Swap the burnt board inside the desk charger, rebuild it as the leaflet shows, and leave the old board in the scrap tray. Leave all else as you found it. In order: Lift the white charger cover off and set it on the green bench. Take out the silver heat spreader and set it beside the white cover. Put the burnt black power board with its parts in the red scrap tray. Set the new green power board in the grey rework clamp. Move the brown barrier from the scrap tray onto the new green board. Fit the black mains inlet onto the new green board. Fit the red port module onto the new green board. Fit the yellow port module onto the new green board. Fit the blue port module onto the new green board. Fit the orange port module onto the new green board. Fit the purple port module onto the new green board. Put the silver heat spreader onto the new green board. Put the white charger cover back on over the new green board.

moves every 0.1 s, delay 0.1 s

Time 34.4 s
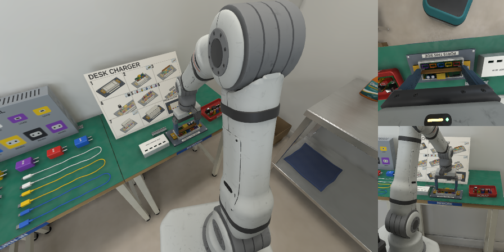C548 R495642371500600501415500447103e517522302

R500504500
hold
R500501500
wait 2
R500501500500500500510
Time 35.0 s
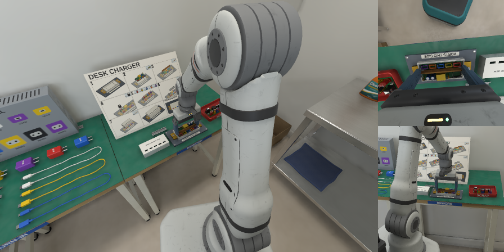C548 R495643371500600501416500447103e517523303

hold
hold
hold
R500496500
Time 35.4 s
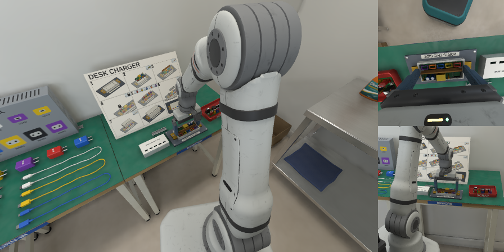C548 R495643371500600501415500447110e517523303

R500490500
R500489500
R500493500
hold
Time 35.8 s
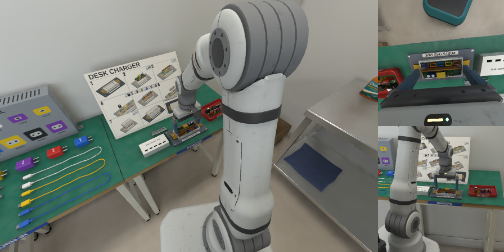C548 R495640371500600501416500447110e517522302

hold
hold
R506493507500491500460
R513487515500481500460
R519488524500471500460
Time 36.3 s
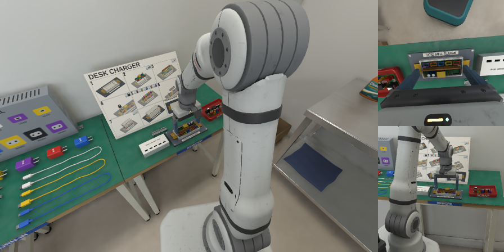C548 R496639372500600501418500443110e518522301

R523494529500463499460
R523498530500459499460
R522499528500459499460
R521499527500459500460
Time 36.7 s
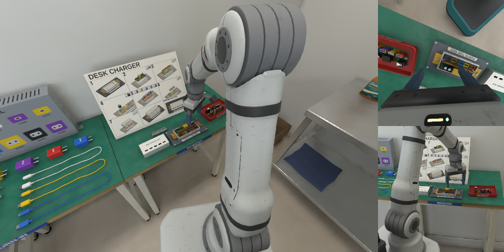C548 R504636383500600500455500411081e520524307

R521499527500458500460
R522499528501458499460
R523499528501459499465
R523502529501463499500
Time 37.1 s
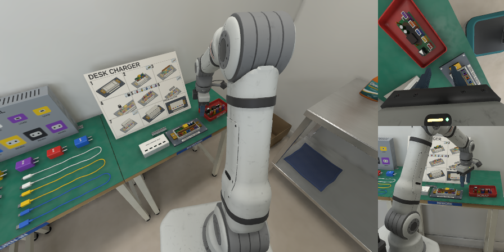C548 R513635395500600500514500401045e523528315

R522505527500468500500
R515508519500479500500
R507509509501490500500
R502507502501496499500
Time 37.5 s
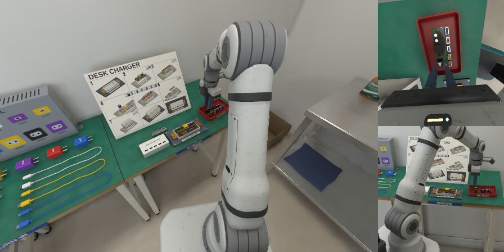C548 R522637405499600500556500417019e526533323

hold
R500501500500500500500
hold
hold
R500504500
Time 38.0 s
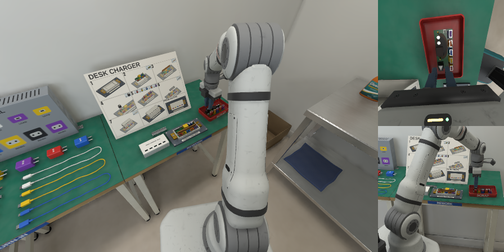C548 R522639406500600500559500419019e526533325

R499508501500501500500
R500510501
R500509500
R500505500
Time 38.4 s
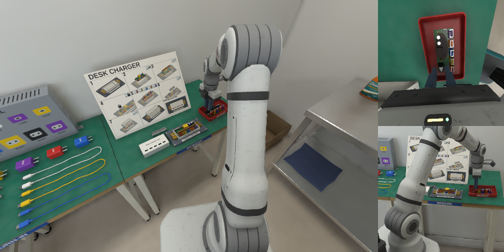C548 R522642406500600500558500418019e526534326

hold
R500500500
hold
R500500500500500500481
hold
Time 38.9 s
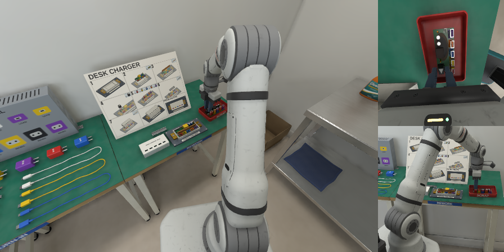C548 R522644406500600500558500418019e526535327

hold
hold
hold
hold
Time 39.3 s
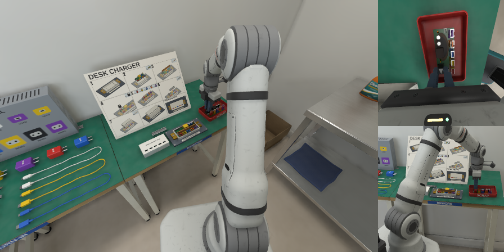C548 R522644406500600500558500418013e526535327

R500498499
R500491499
R500483499
R497476496
R491473491
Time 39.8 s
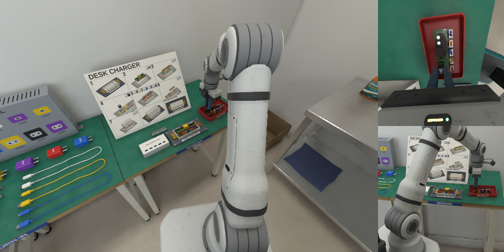C548 R522639406500600500558501418013e526533325

R479479480500501500500
R468488469
R462495464500501500500
R461497463500502501500
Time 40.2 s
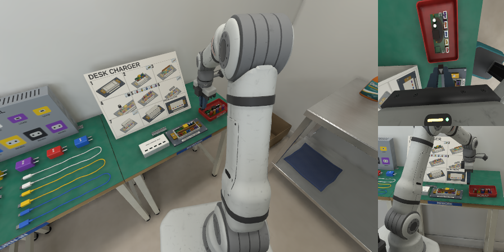C548 R512631397500600501557501418013e523528316

R461499463
R461499463499502500500
R461499463
R463500465500501501500
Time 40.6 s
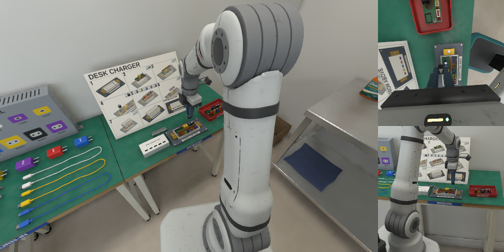C548 R496631381500600501555501416013e518523305

R469505470500501501500
R476511478
R486515488
R496515496
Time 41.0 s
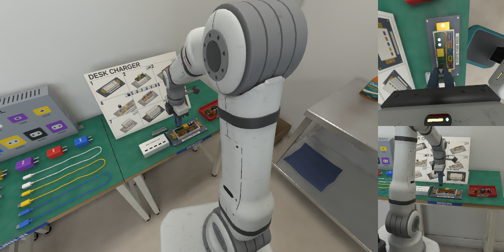C548 R484634370500600501554501416013e515521299

R500510500
R500505501
hold
hold
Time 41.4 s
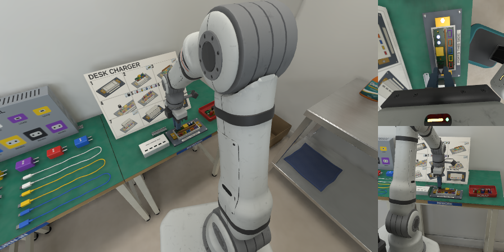C548 R483637369500600501554501416013e514522300

R501500500
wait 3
R500502500
R500504500500501500500
R500505500
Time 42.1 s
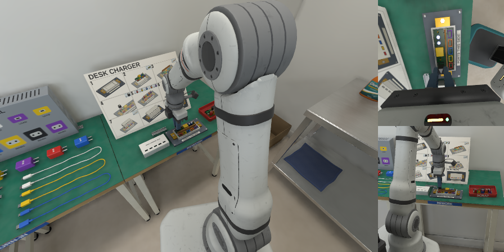C548 R483638370500600501554501416013e514522301

R500505500
R500505500
R500504500
R500503500
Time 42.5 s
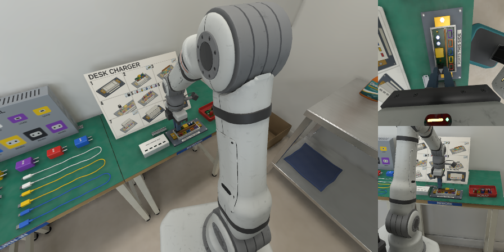C548 R483640370500600501553501415013e513523302

hold
hold
R500500500500500500510
R500500500500500500506
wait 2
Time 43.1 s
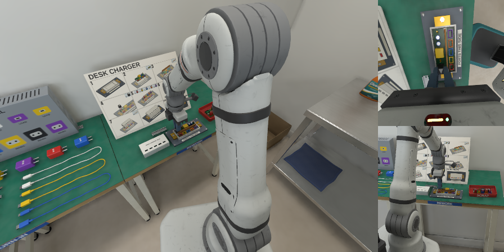C548 R483641370500600501553501415015e513523302

R501495500
R502486501
R511482507
R525486517500499500500
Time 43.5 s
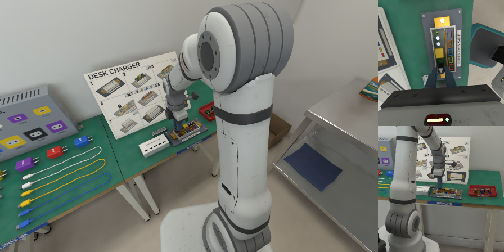C548 R484638370500600501553501415019e514522301

R536493526500498500500
R541498530
R543500531500498500500
R544501531
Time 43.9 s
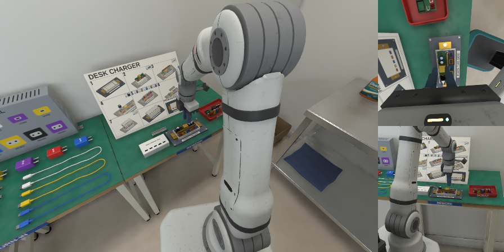C548 R497634379499600501555501416019e518523304

R544501531500498499500
R543501531
R540502529501498499500
R535505525
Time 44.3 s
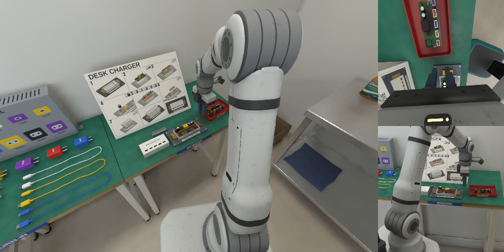C548 R515635392499600500557501418019e524526313

R525508518
R513510510500500500500
R504508503
R501504500
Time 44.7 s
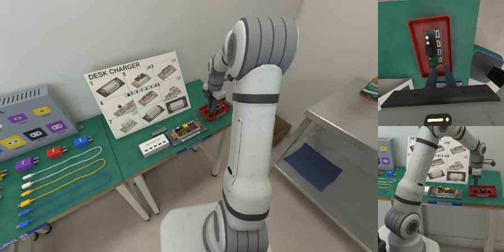C548 R526638400499600500558501418019e527530320

R501502500
R500501500
hold
hold
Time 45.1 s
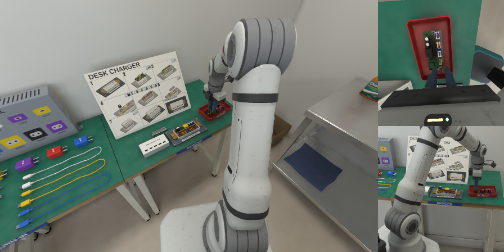C548 R527639400499600501558501418019e528531320

hold
R500504500
R499508499
R499510499
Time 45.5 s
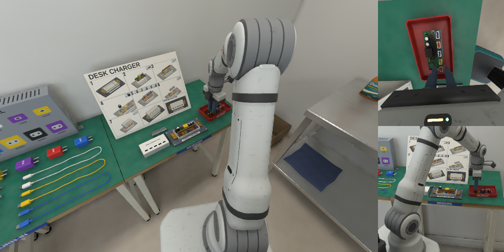C548 R526640400499600501558501418019e528531321

R500509500
hold
hold
R500500500
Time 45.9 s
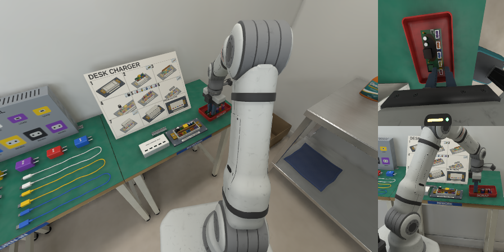C548 R526643400499600501558501418019e527532322

hold
R500500500500500500481
hold
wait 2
R500498500
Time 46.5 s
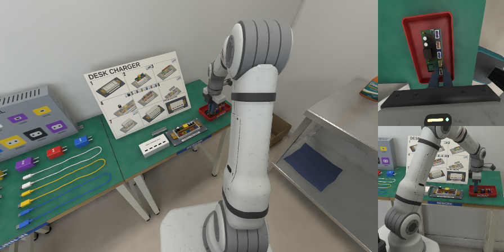C548 R526644400499600501558501418008e527532322

R500492500
R499483499
R496473496
R491468490
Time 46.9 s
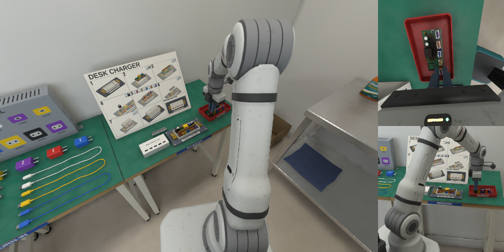C548 R526640400499600501558501418008e527531321

R479476479500501500500
R468487469
R462495465500502500500
R461499463
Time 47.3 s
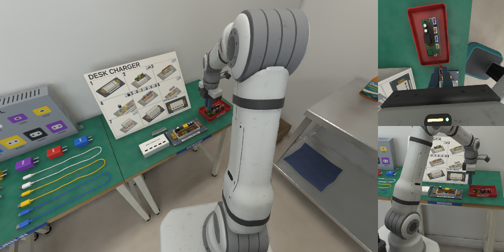C548 R518630392500600501557501418008e525525310

R461500463499502500500
R461500463
R462501463499502501500
R463502464
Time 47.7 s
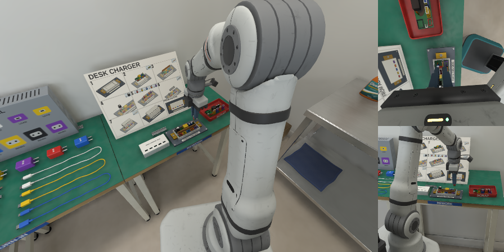C548 R502630377500600501555501416008e520521299

R468507470500501501500
R476512478
R487515489
R496515496
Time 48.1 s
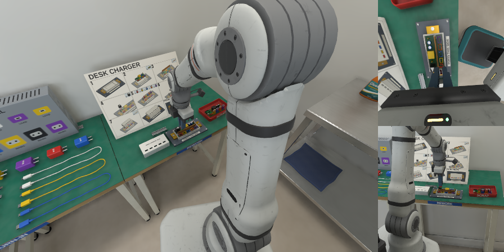C548 R488633364500600501554501416008e518519293

R500511500
R500505500
hold
R500500500
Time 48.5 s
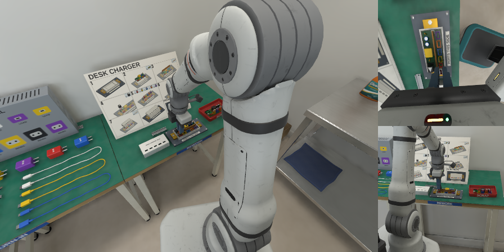C548 R487637363499600501553501415008e516520295

hold
hold
R500500500
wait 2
R500502500
R500504500
R500505500
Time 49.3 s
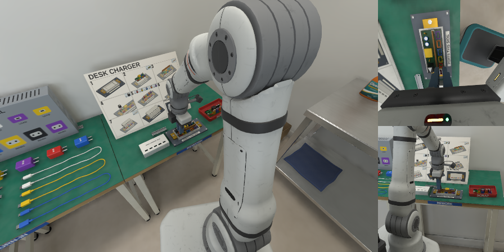C548 R487638363499600501553501416008e516520296

R500505499
R500505499
R500504500
R500503500
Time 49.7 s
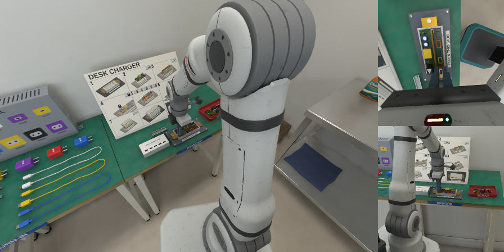C548 R487640363499600501553501416008e516521297

R500501500
hold
hold
R500501500500500500511
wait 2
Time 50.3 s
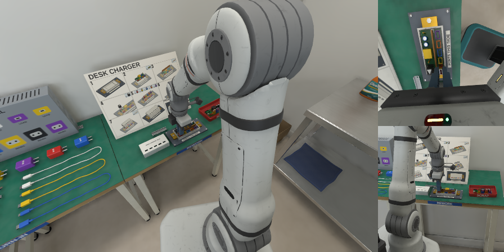C548 R487641363499600501553501416008e515521297

hold
R501494501
R503484502
R512481510
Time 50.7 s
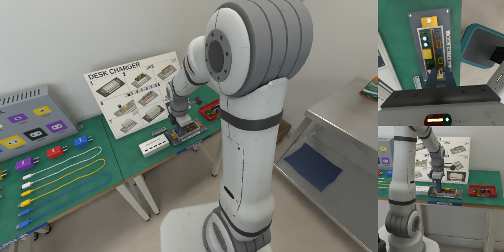C548 R487640363499600501554501416019e516521297

R526486523500499500500
R537494534
R541499539500499500500
R542500539500498500500
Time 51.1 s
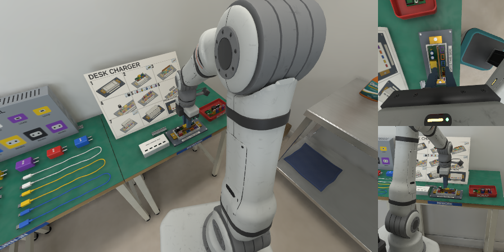C548 R497635372499600501554501416019e519521298

R543500539500498499500
R543500539501498499500
R542501539
R540502537500499499500
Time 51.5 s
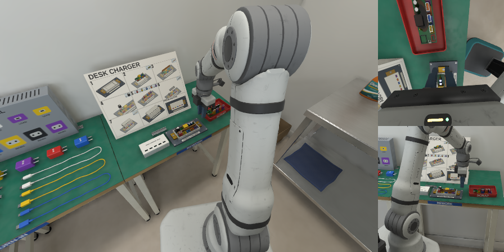C548 R515635388499600500557501418019e524525309

R536505534500499499500
R527508525
R514510513
R505508505
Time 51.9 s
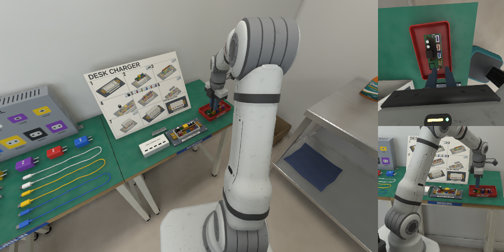C548 R529637402499600500558501418019e529531320

R501504501
R500502500
hold
hold
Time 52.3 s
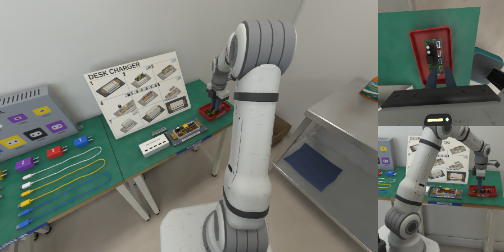C548 R531639403500600501558501418019e529532322

hold
R500504500
R500508500
R500510500
R500509500
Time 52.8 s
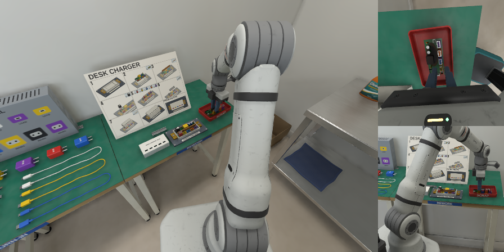C548 R531641403500600501558501418019e529532323

R500506500
hold
hold
hold
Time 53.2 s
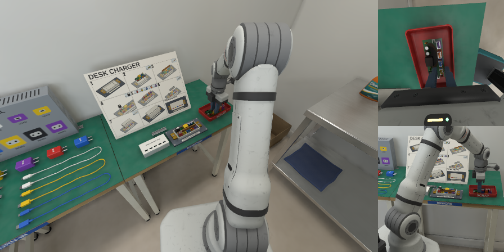C548 R531644403500600501558501418019e529533324

R500499500500499500481
hold
hold
hold
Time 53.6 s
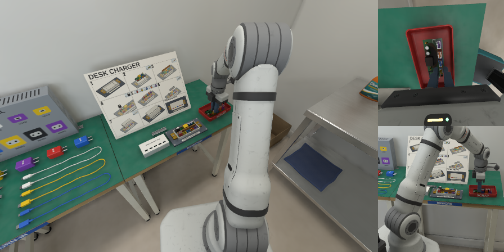C548 R531643403500600501558501419009e529533324

hold
hold
R500496500
R500488500
R498478497
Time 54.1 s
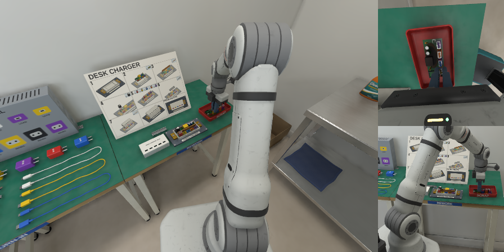C548 R531643403500600501558501419006e529533324

R495470493
R485472485500501500500
R473482474
R464492466500501500500
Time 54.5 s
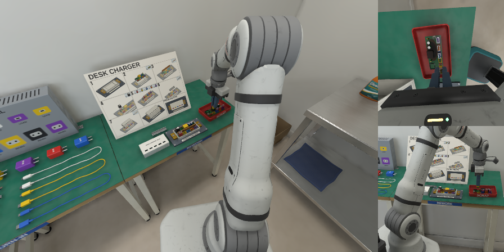C548 R528632400500600501558501418006e528529317

R462497463500502501500
R462500463
R461500463499501500500
R461500463499501500500
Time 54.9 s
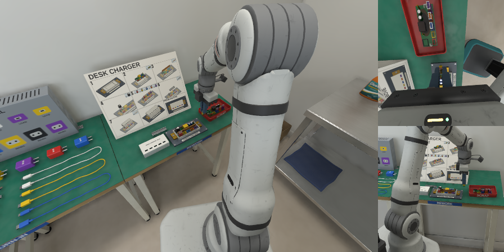C548 R512630386500600501556501417006e523523305

R462500463500502501500
R466504466
R472510473
R481515483499501500500
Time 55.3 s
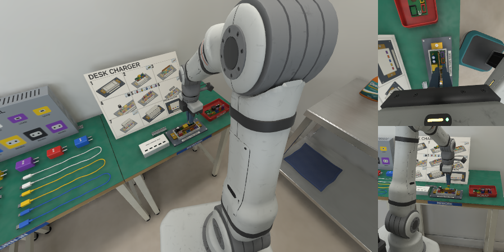C548 R497631371500600502554502416006e520520295

R492516493
R498513499
R501508500
hold
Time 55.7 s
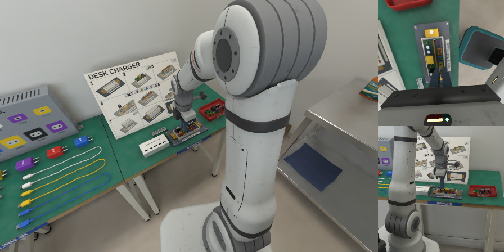C548 R492637366500600501554501416006e517520296

R500500500
hold
hold
R500502500499499499500
R499504500498499499500
